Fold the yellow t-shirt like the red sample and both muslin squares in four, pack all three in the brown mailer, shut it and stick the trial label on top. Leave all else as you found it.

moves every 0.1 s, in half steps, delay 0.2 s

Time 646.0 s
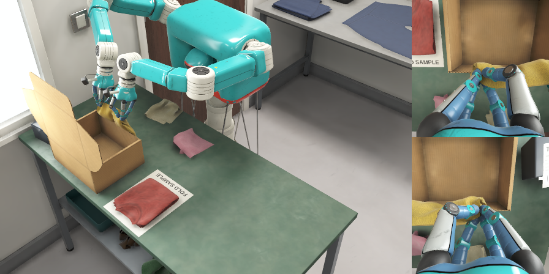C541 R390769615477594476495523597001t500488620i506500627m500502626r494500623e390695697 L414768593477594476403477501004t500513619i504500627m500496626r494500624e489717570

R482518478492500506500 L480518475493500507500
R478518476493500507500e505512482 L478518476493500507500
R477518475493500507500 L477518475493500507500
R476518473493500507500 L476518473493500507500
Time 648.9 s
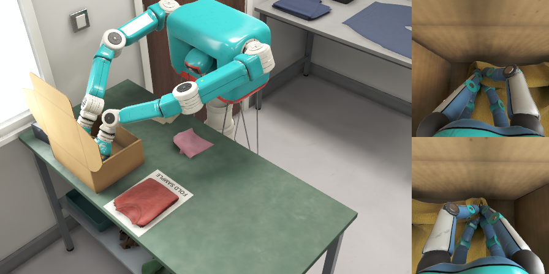C541 R361805583455577454487545588001t500488620i506500627m500502626r494500623e399734673 L384804560455576453412454510004t500513620i504500627m500496626r494500624e477744588

R506508505503500498500 L506508505503500498500
R507510507505500497500 L509508509505500497500
R509508509504500495500 L510508510505500497500
R510504510505500494500 L511506509505500494500
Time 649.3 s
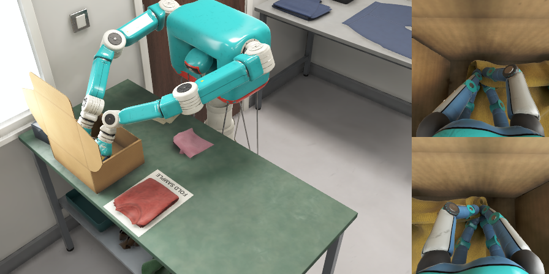C541 R361806584456578455487544589001t500488620i506500627m500502626r494500623e399735673 L385806561456578455411455509004t500513620i504500627m500496626r494500624e478745588

R510502510505500494500 L511502509505500494500
R510500510505500494500 L510500510505500494500
R511498512508500494500 L511498512508500494500
R511496512508500494500 L511498512507500493500
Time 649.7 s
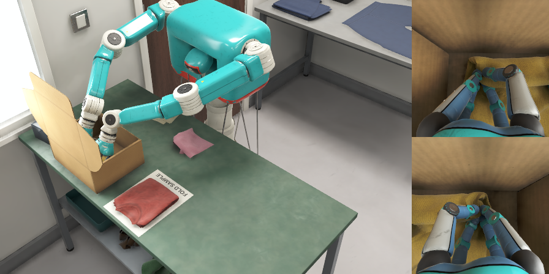C541 R363808586460581458489541590001t500488620i506500627m500502626r494500623e399735673 L387808563460581458409459508004t500513620i504500627m500496626r494500624e478745587

R512496511507500493500 L512496511507500493500
R510498510505500494500 L511496512507500493500
R510498510505500494500 L510498510505500494500
R509498509505500494500 L509498509505500497500
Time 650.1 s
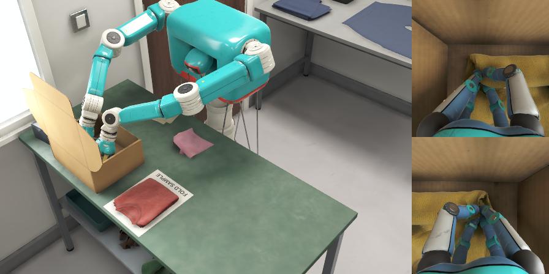C541 R365808588464586463491537593001t500488620i506500627m500502626r494500623e398734674 L389808565464586463407463505004t500513620i504500627m500496626r494500624e478744586

R507496507505500497500 L507498507505500497500
L505496504
hold
hold
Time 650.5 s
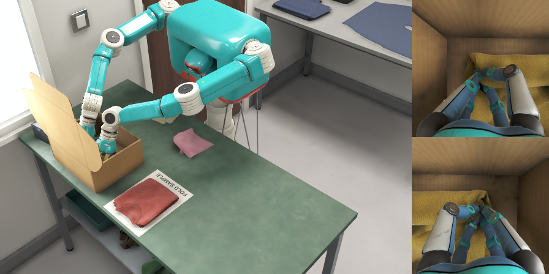C541 R367808590467588466492533594001t500488620i506500627m500502626r494500623e398734674 L390808567467588466406466504004t500513620i504500627m500496626r494500624e478744586

hold
Rt500521484i456500455m500459457r536500463 L502498499t500480486i453500453m500543456r538500460
Rt500508495i476500479m500479481r517500485 Lt500493495i471500476m500523479r519500482
R500496503500498500500t500489502i504500494m500505494r488500499 L503496498t500510502i496500491m500496493r489500497
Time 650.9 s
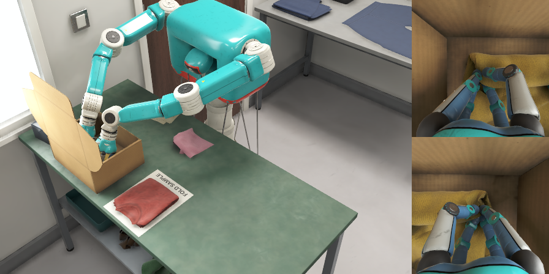C541 R367808590467588466492533594001t500488620i506500627m500502626r494500623e398734674 L390808567467588466406466504004t500513620i504500627m500496626r494500624e478744586

Rt500483503i524500496m500528498r477500500 Lt500516504i524500498m500472499r477500499
R498496501t500481503i527500496m500531497r474500501 L502496499t500517504i533500497m500476499r474500500
R497494500i521500500m500525501r480500502 L500494497499500498500t500514503i526500499r478500501
R497492500498500501500t500496501i510500501m500511501r492500501 L499492496498500501500t500504501i513500499r491500501
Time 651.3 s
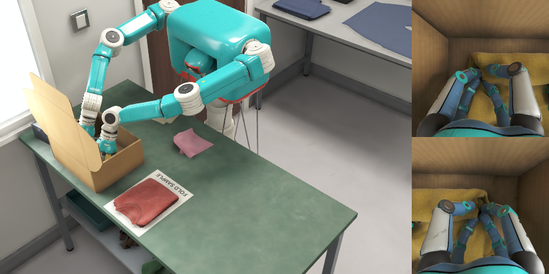C541 R367808590467588466491533594023t500476622i515500623m500513622r482500622e398734675 L391808566467588466406466504026t500524622i511500624m500485623r482500622e479744585

R497492500497500502500t500501500i502500501 L498492497497500502500t500499500r499500501
R495490496495500503500t500504499i495500499m500495499r505500499 L498492494495500503500i499500500
R492488496496500505500t500510497i486500496m500486496r514500496 L497488492496500505500t500496498i495500499m500506498r504500499
R492488496496500505500t500512496i482500494m500482494r518500494 L496486491496500505500t500493497i490500497m500512496r508500497
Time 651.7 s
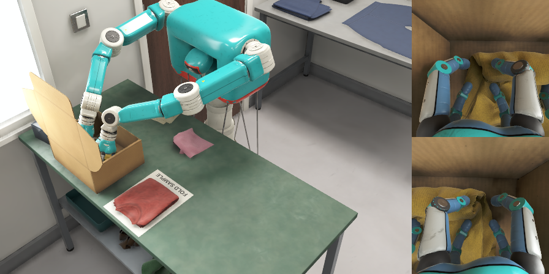C541 R366807589467587464491535593047t500470623i530500623m500530623r470500623e397733675 L390807565467587465406466504047t500531624i531500623m500471623r469500623e478743586

R493488493493500505500t500508498i489500497m500489497r512500497 L493488490495500503500t500494499i492500498m500510498r506500498
R490488492493500505500t500503500i497500500m500497500r504500500 L494490492493500505500t500498500i497500499m500505499r503500499
R490490492496500505500i502500502m500502502r498500502 L494490492495500506500t500500501i500500501m500500501r500500501
R493494493496500505500t500499501i503500502m500503502r497500502 L495492489496500505500
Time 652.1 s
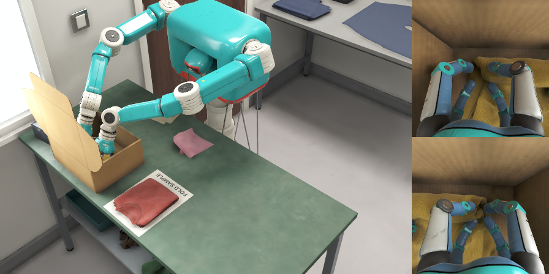C541 R364805588464585461490538592021t500480620i515500619m500515619r485500619e397733675 L389805563464585462407463505031t500525622i523500621m500480621r475500621e478743586

R493496493495500503500t500499501i503500502m500503502r497500502 L494494492495500503500t500505501i507500502m500490502r495500502
R494496495493500505500i503500502m500503502r497500502 L494496495493500505500t500504501
R494498495495500506500t500499501 L493498493495500506500
R493498493495500506500t500499501i502500501m500502501r498500501 L494500492495500506500
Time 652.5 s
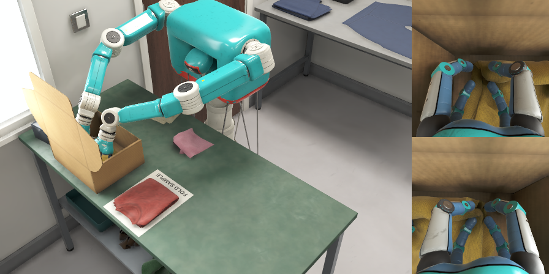C541 R361804586461582458489541591026t500479621i518500621m500518621r482500621e398733674 L387804561461582458409460507037t500527623i526500623m500476622r473500623e478743586

R493500493495500506500 L494498492495500506500
R493500493493500505500 L494498495495500506500
R495500493493500505500 L497500495493500505500
L498500497
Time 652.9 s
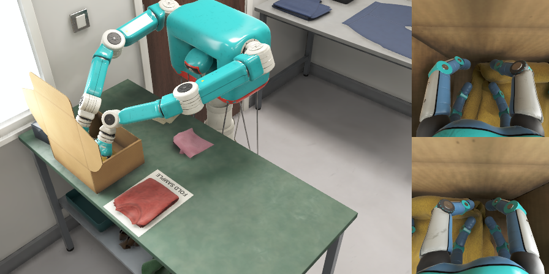C541 R359805584457578455487544589029t500478622i520500622m500520622r480500622e399735674 L385805559457578455411456509045t500529623i530500623m500471623r471500623e478744586

R500496500
Rm500501500
hold
hold
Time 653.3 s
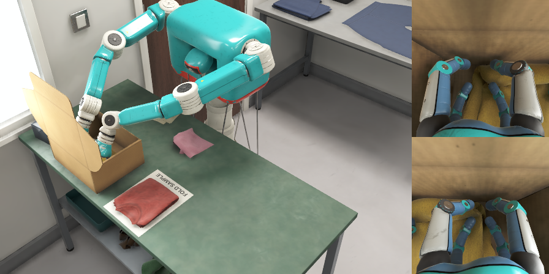C541 R359805583456577453486546588029t500478622i520500622m500520622r480500623e399735673 L385805558456577453411455510045t500529623i530500623m500471623r471500623e478744587

hold
hold
R501488502 L501488502
R501478502 L501478502
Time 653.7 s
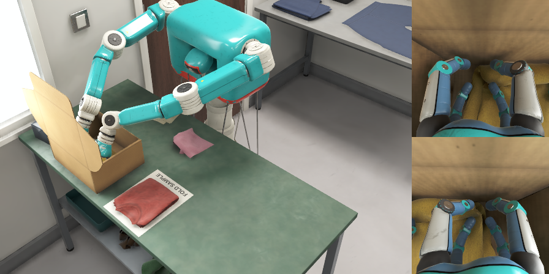C541 R359805583456577453486546588030t500478622i520500622m500521622r480500623e399735673 L385805558456577453411455510045t500529623i530500623m500471623r471500623e478744587

R502470503 L502470503501500502500
R503468505t500496501i506500501m500505501r494500501 L503466505
R503462505t500492501i509500501m500509501r491500501 L505462504
R503462505e495466503 L506462505
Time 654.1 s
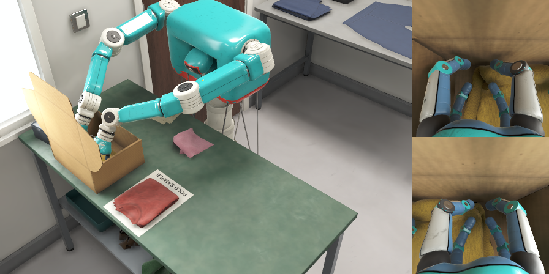C541 R359801584456577453486546588030t500478622i521500622m500521622r479500623e398733674 L385801558456577454411455510045t500529623i530500623m500471623r470500623e478742586

R507462507502500499500e495466503 L507460507502500499500
R511462509505502497500m500502500 L510462510505500497500
R513462515505502497500 L512464514505500497500
R517464517505500497500 L517464517504500495500
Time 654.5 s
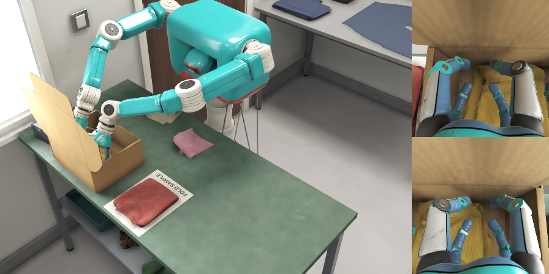C541 R360793585456577454487545588046t500470623i529500623m500529623r471500624e397725676 L386793559456578455411455509045t500529623i530500623m500471623r470500623e480737581

R518468519504500495500 L520468518504500495500
R521470519504500495500 L519470521505500497500
R519476521505500497500 L519474521505500497500
R518478519505500497500 L518478519
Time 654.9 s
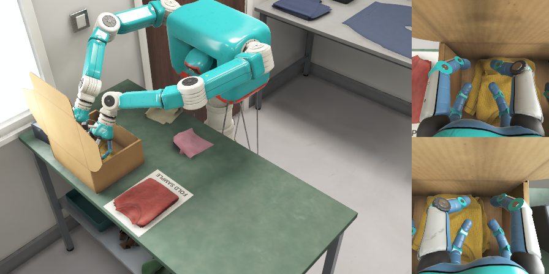C541 R363786588459580457489542590046t500470623i529500623m500529623r471500624e395718679 L389787563459581457410458508045t500529623i530500623m500471623r470500623e482732578

R517484517 L516484516503500498500
R512486514502500499500 L514486512
R509492509
hold
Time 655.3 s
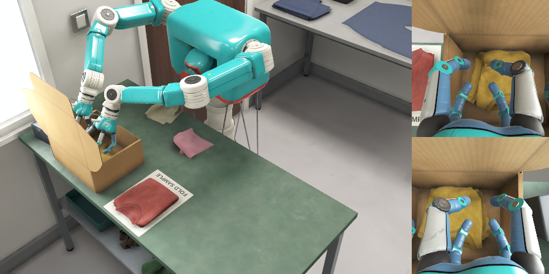C541 R367783592460582459489540591046t500470623i529500623m500529623r471500624e393713682 L393783567460582459409459506045t500529623i530500623m500471623r470500623e484729575

hold
hold
R500500503502500499500t500506500i495500500m500495500r506500500 L502500503500498497500t500495500i495500500m500505500r505500500
R501506504503500498500 L505506504500498493500
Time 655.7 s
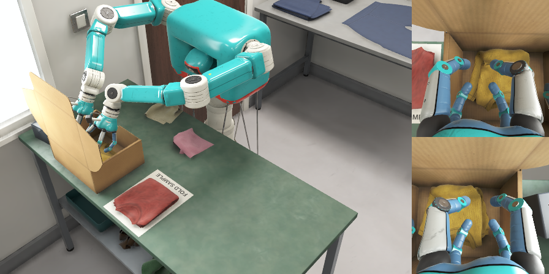C541 R367782593461583460489540591046t500470623i529500623m500529623r471500624e393712682 L393782567461583460409460506045t500529623i530500623m500471623r470500623e485728574

R502512506505500497500t500506500i495500500m500495500r506500500 L505510504500498493500t500495500i495500500r506500500
R502514506504500495500t500506500i494500500m500494500r506500500 L505512504501496492500t500495500i495500500m500505500r506500500
R502516506505500494500t500506500i495500500m500495500r506500500 L508514504500496490500t500495500i495500500m500505500r506500500
R501518509507500495500t500506500i494500500m500494500r506500500 L508516504499496488500t500495500i495500500m500505500r506500500
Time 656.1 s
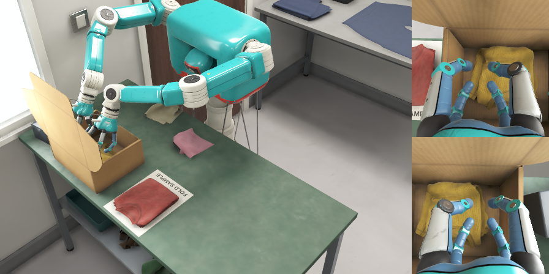C541 R367785594462584462490537592035t500476623i525500623m500525623r476500624e393713682 L394784568465584459407464505036t500524623i525500623m500475623r475500623e483729576

R502520510507500495500t500506500i494500500m500494500r506500500 L508520504501496487500t500495500i495500500m500505500r506500500
R502524510508502494500t500506500i494500500m500494500r506500500 L510524503501496487500t500495500i495500500m500505500r506500500
R501526509508502494500t500506500i494500500m500494500r506500500 L511526502500496486500t500495500i495500500m500505500r506500500
R501526509508500494500t500506500i494500500m500494500r507500500 L512528504500494486500t500495500i494500500m500505500r506500500
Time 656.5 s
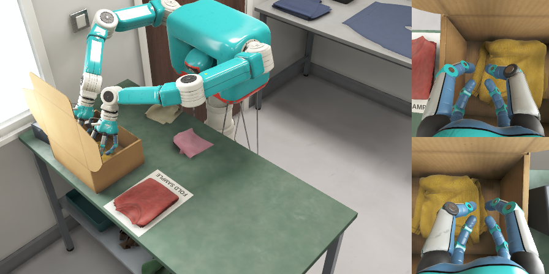C541 R367790596466588466492533594022t500483624i518500624m500519624r483500624e392716682 L396789568474587459404472502024t500518623i520500623m500480623r482500624e481731580

R502528510508500494500t500506499i494500499m500494499r507500499 L512530504501494487500t500495500i494500500m500505500r506500500
R502528510508500494500i494500499m500494499 L512530504501494487500t500495500i494500500m500505500r506500500
R504530509508500494500t500504498i494500497m500494497r506500497 L513530501500496486500t500495500i494500500m500505500
R502530510507502495500t500508495i488500493m500488493r513500492 L513528501499496488500t500498500i497500499r502500499
